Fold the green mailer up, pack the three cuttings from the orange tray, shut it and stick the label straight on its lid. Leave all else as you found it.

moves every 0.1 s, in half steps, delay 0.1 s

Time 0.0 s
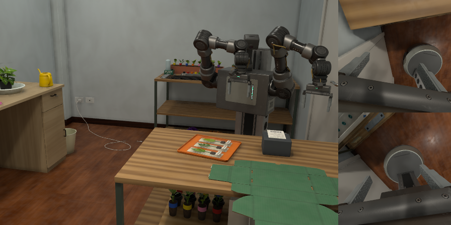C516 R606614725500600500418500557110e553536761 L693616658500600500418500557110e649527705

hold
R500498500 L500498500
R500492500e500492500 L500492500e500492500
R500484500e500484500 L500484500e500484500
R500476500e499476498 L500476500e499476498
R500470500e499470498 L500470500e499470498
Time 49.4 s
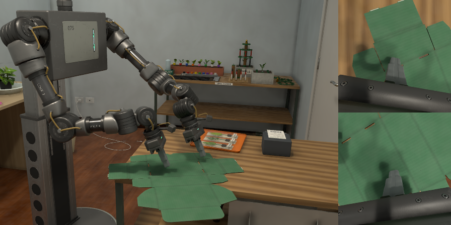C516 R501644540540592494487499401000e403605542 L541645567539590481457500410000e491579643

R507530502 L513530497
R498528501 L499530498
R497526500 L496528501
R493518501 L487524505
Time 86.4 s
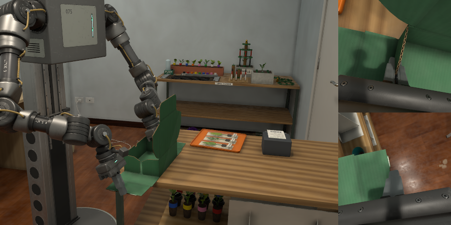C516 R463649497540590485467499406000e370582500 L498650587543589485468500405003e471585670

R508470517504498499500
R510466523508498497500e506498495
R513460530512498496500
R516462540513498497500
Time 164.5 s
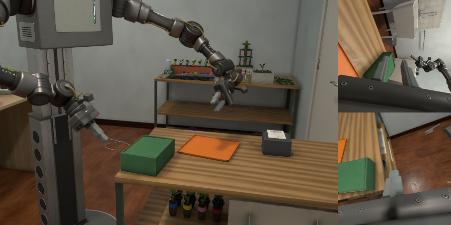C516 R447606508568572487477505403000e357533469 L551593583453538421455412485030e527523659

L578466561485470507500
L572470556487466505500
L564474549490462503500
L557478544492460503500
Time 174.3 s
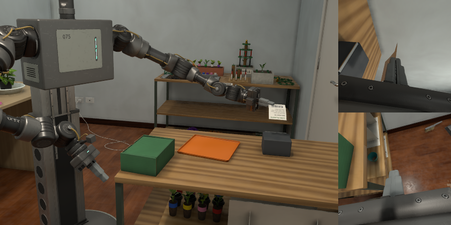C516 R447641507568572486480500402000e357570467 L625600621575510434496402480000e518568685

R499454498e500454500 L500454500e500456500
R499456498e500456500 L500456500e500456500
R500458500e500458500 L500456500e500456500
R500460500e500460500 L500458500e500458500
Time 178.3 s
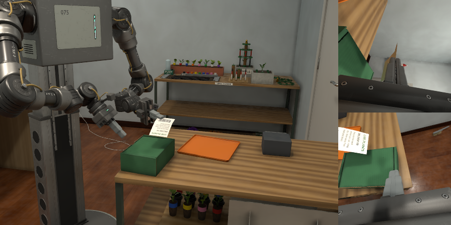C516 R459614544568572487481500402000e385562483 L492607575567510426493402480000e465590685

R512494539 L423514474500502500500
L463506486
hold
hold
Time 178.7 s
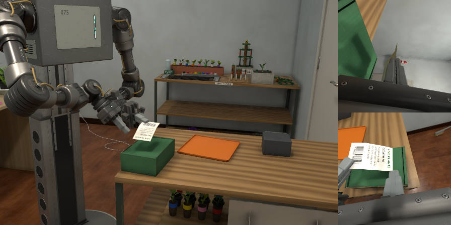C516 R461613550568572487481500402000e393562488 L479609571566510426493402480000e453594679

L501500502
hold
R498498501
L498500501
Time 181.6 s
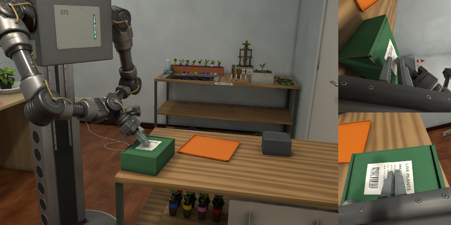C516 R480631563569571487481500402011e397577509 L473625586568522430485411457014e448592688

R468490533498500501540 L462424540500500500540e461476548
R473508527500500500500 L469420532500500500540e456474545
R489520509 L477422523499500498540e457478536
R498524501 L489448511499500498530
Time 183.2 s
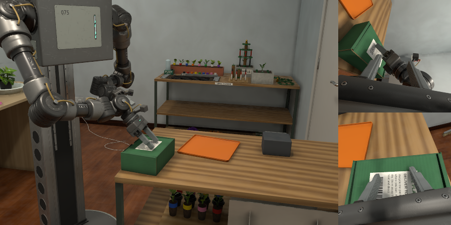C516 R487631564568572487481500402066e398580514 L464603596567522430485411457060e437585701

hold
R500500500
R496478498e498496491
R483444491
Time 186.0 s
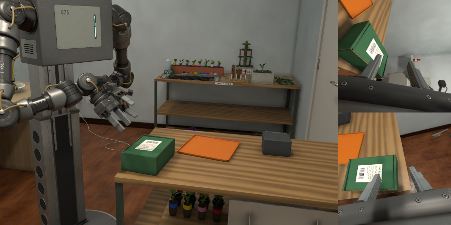C516 R460604541568572487481500402066e365583500 L463603595567522430485411457060e436585701

hold
hold
hold
hold
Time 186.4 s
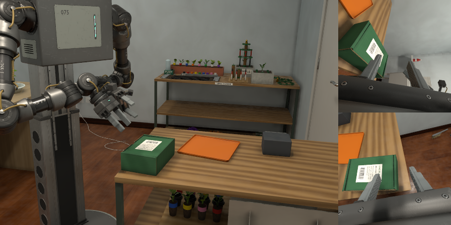C516 R460604541568572487481500402066e365583500 L463603595567522430485411457060e436585701

done
